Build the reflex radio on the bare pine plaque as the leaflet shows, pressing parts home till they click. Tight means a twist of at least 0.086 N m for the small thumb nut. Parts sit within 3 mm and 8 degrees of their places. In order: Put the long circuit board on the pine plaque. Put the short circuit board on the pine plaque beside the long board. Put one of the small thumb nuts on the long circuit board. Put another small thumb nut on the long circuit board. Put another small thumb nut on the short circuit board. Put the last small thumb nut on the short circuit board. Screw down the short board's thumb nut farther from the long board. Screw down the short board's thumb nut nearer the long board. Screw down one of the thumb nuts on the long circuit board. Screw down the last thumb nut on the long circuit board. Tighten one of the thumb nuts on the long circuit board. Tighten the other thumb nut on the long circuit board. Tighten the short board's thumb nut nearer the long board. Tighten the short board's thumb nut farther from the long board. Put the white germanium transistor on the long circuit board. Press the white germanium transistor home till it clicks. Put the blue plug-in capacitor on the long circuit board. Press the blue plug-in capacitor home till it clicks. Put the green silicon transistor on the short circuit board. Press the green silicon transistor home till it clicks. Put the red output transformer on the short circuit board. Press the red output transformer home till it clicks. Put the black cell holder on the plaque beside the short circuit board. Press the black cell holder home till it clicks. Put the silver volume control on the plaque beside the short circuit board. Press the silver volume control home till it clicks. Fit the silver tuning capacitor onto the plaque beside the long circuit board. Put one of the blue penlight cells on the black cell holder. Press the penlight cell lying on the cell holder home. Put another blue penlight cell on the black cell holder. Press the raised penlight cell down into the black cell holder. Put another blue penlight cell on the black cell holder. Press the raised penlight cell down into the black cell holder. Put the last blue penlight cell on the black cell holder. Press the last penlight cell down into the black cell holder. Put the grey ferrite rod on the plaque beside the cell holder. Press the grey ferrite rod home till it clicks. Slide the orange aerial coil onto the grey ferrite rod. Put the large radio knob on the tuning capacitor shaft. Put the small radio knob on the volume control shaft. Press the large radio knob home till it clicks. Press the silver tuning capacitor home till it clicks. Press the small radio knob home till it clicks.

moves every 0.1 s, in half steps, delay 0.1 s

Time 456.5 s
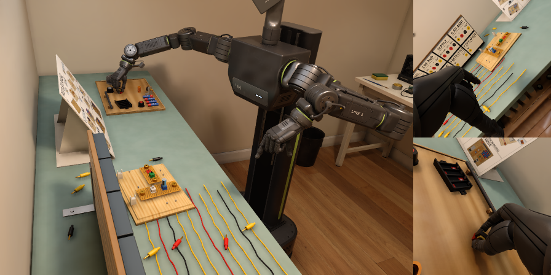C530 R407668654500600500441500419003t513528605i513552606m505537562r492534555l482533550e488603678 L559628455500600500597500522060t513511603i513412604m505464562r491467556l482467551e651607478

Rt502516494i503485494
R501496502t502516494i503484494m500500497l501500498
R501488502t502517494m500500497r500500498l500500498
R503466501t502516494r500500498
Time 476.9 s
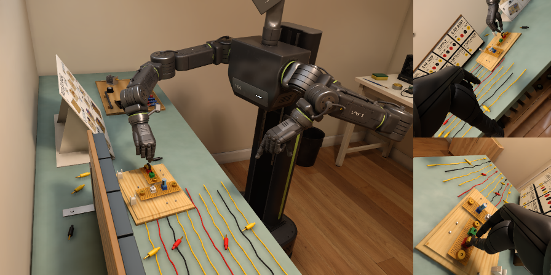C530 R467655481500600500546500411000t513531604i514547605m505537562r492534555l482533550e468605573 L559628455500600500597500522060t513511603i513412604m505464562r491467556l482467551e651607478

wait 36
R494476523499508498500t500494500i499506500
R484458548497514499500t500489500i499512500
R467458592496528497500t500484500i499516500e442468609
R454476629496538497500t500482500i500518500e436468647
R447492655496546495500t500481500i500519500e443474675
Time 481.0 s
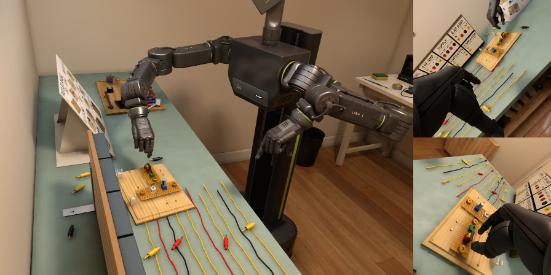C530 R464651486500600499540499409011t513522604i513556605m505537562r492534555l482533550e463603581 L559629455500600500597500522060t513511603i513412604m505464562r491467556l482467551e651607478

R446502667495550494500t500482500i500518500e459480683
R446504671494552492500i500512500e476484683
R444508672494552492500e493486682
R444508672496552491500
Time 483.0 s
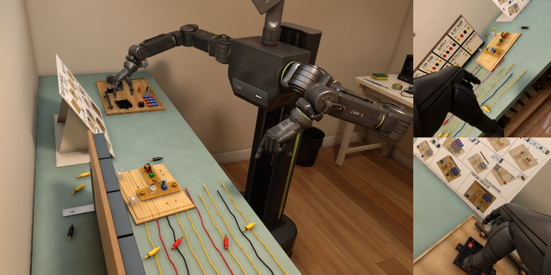C530 R418656615510598481417498444046t513499604i513580605m505537562r492534555l482533550e491599680 L559628455500600500597500522060t513511603i513412604m505464562r491467556l482467551e650607478

R492518529502508499500
hold
hold
hold
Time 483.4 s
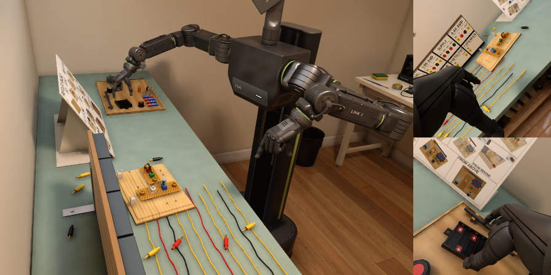C530 R416660620510598482414500449046t513499604i513580605m505537562r492534555l482533550e492599681 L559628455500600500597500522060t513511603i513412604m505464562r491467556l482467551e650607478

hold
hold
R502498499
R503498496
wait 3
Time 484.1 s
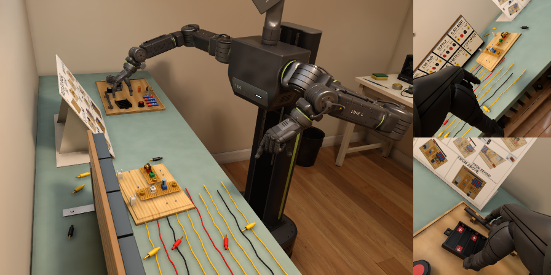C530 R416659620510598482414500449046t513499604i513580605m505537562r492534555l482533550e492599681 L559628455500600500597500522060t513511603i513412604m505464562r491467556l482467551e650607478

hold
R502502499
R505518496
R507534492
R508542489
R506540490
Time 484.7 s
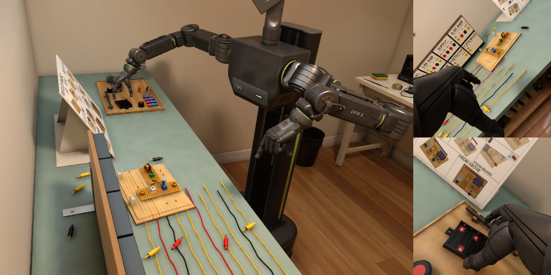C530 R417662619510598482414499449046t513499604i513580605m505537562r492534555l482533550e491599680 L559628455500600500597500522060t513511603i513412604m505464562r491467556l482467551e650607478

R505528493
hold
hold
hold
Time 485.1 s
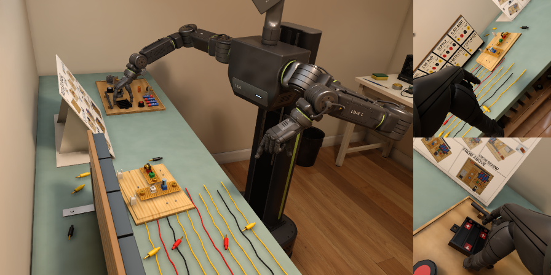C530 R417667618510598482414500449046t513499604i513580605m505537562r492534555l482533550e489599679 L559628455500600500597500522060t513511603i513412604m505464562r491467556l482467551e650607478

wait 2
R501498502t500503500i500497500
Rt500505500i500495500
Ri500495500
Rt500504500i500495500
Rt500504500i500495500
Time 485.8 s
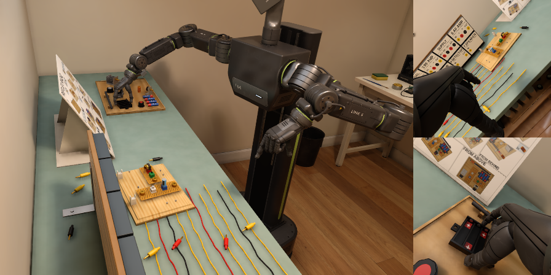C530 R417667618510598482414500449040t513503605i513575605m505537562r492534555l482533550e489599679 L559628455500600500597500522060t513511603i513412604m505464562r491467556l482467551e650607478

Rt500504500i500495500
Rt500499500i500499500
Rt500507500i500492500m500500499
Rt501514499i501485499m500500497r500500497l500500498
Rt501520499i501482499
Ri501482498m500500497
R503494501t501520498i502480497m500500497r499500498l501500498
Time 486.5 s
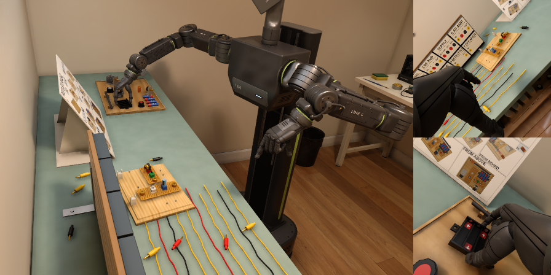C530 R417667618510598482414500449035t513506604i513571605m505537560r492534553l482533548e489599679 L559628455500600500597500522060t513511603i513412604m505464562r491467556l482467551e650607478

R503486501r499500498
R502464499m500500497r500500498l501500498
R502448499i501481498r500500498l500500498
R502454499
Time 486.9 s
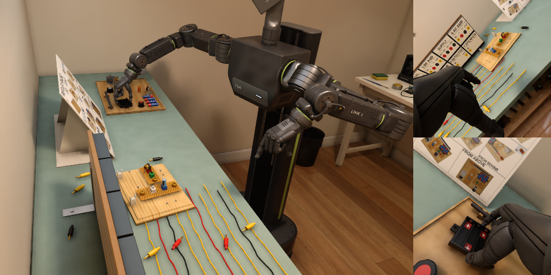C530 R417665618510598482414500449035t512506605i513570605m505537557r492534551l483533546e490599680 L559628455500600500597500522060t513511603i513412604m505464562r491467556l482467551e650607478

R501470502m500500498r500500498l500500498
hold
hold
Rm500501498r500501499l500501499
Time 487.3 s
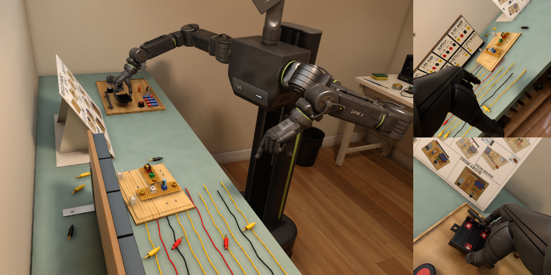C530 R417660618510598482414499449035t512506605i512571605m505537554r492534549l482533544e491599680 L559628455500600500597500522060t513511603i513412604m505464562r491467556l482467551e650607478

hold
hold
hold
Rr499501499l500501499
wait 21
R512476483500502500500
R523456460
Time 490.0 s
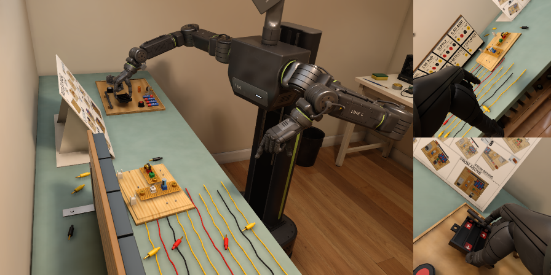C530 R417660618510598482414500449036t512506605i512571605m505538552r491535547l482535543e491599680 L559628455500600500597500522060t513511603i513412604m505464562r491467556l482467551e650607478

R541454420
R557468385
R569484359
R574492348
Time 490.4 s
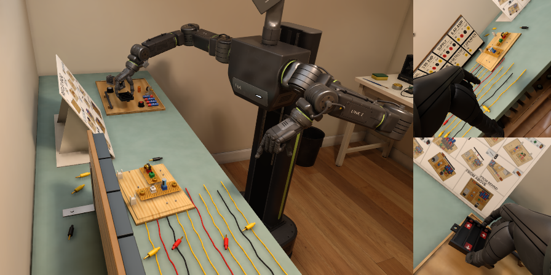C530 R422654608510598482414500450036t512506605i512571605m505538552r491535547l482535543e490598680 L559628455500600500597500523060t513511603i513412604m505464562r491467556l482467551e650607478

R574496343498502501500
R574496343
R572498342e408504409
R568498339e404502391
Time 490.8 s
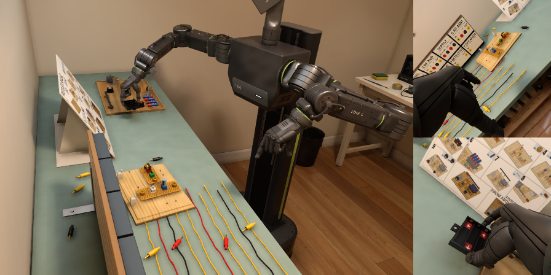C530 R435653581510598482413500450036t512506605i512571605m505538552r491535547l482535543e477599668 L559628455500600500597500523060t513511603i513412604m505464562r491467556l482467551e650607478

R562498336498502501500e403498371
R557498336
R550498335
R545498333498502501500
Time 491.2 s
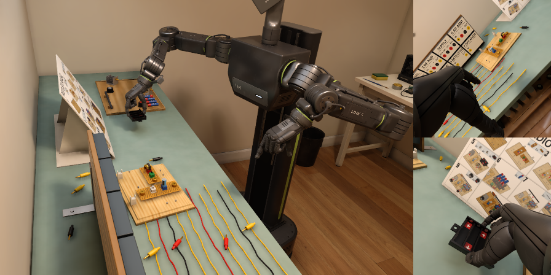C530 R443654558510598482413500451035t512506605i512571605m505538552r491535547l482535543e465599653 L559628455500600500597500523060t513511603i513412604m505464562r491467556l482467551e650607478

R540498331
R534498329e465502321
R529500328498502501500
R523498328
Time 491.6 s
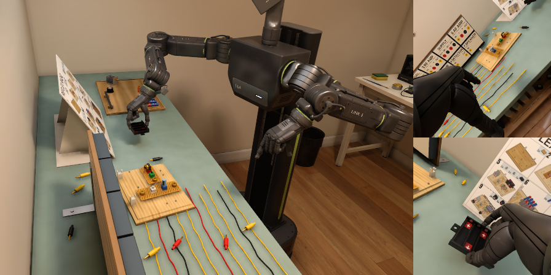C530 R450654528509598482413499451035t512506605i512571605m505538552r491535547l482535543e455600619 L559628455500600500597500523060t513511603i513412604m505464562r491467556l482467551e650607478

R520500328
R518500328498502501500e531510331
R516500329e546508335
R515500332e561508339
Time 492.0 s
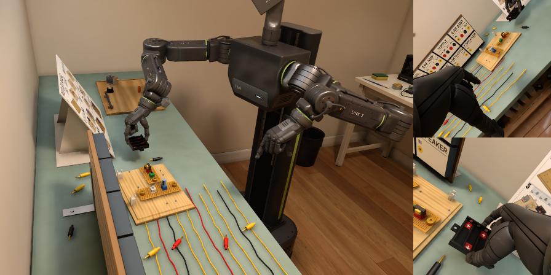C530 R453654501509598482412499452035t512506605i512571605m505538552r491535547l482535543e459601592 L559628455500600500597500523060t513511603i513412604m505464562r491467556l482467551e651607478

R513508344e573518348
R512520365t500519498r500501500e578522364
R508540403
R504552440496502502500
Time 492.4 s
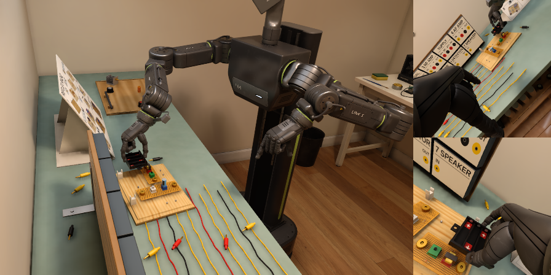C530 R456655479509598482412500452035t512506605i512571605m505538552r491536547l482535543e467603574 L559628455500600500597500523060t513511603i513412604m505464562r491467556l482467551e651607478

R500544473
hold
hold
R497504504
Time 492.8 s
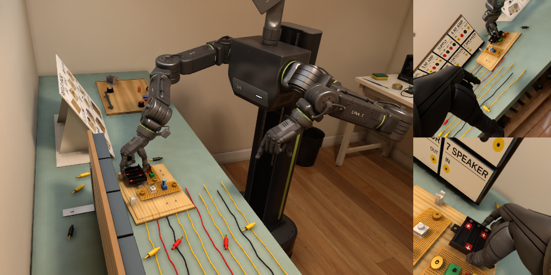C530 R456662471509598481412499453035t512506604i512571605m505538552r491536547l482535543e474608566 L559628455500600500597500522060t513511603i513412604m505464562r491467556l482467551e651607478

hold
hold
hold
hold
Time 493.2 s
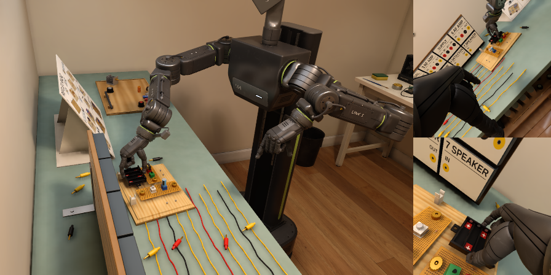C530 R456663471508598481412498453035t512506604i512571605m505538552r491536547l482535543e474608566 L559628455500600500597500523060t513511603i513412604m505464562r491467556l482467551e651607478

R500498504
R499498507
hold
hold
hold
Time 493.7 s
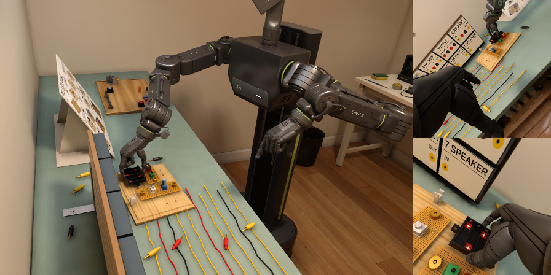C530 R456663471508598481412498453035t512506604i512571605m505538552r491536547l482535543e473608566 L559628455500600500597500522060t513511603i513412604m505464562r491467556l482467551e651607478

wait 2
R501500502
R503504501499500498500
R503506501
R503508501
R501508502
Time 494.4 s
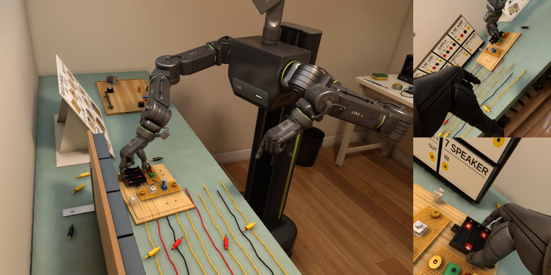C530 R456663471509598481412499453035t512506604i512571605m505538552r491536547l482535543e473608566 L559628455500600500597500522060t513511603i513412604m505464562r491467556l482467551e651607478

R501508502
hold
hold
hold
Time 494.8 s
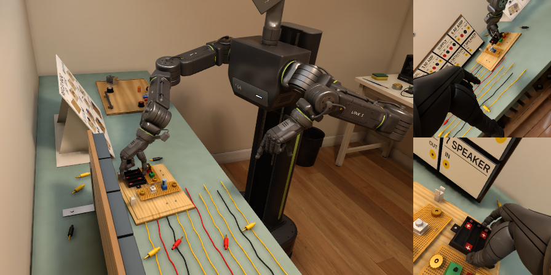C530 R456665471509598481412499453035t512506604i512571605m505538552r491536547l482535543e474609566 L559628455500600500597500522060t513511603i513412604m505464562r491467556l482467551e651607478

hold
Rt502518499i502481498
Rt501509500i501491500
Rt500499500i499500500
Ri500501500
Rt500498500i500502500
Rt500498500i500502500
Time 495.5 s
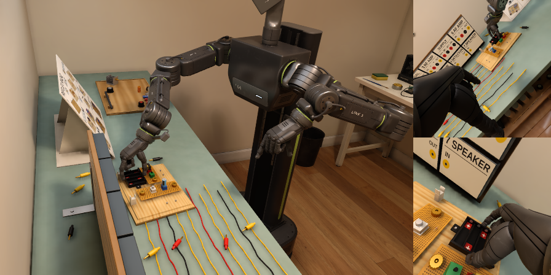C530 R456665471509598481412499453038t512504604i512573605m505538552r491536547l482535543e474609566 L559628455500600500597500522060t513511603i513412604m505464562r491467556l482467551e651607478

Rt500497500i500503500
Rt500496500i500503500
hold
R501492502
R501480502501500502500t500501500m500499502r500500501l500500501
R504474498508500503500m500499505r500499504l501498502
R507478492517500507500i500501500m500499507r500499503l500499503
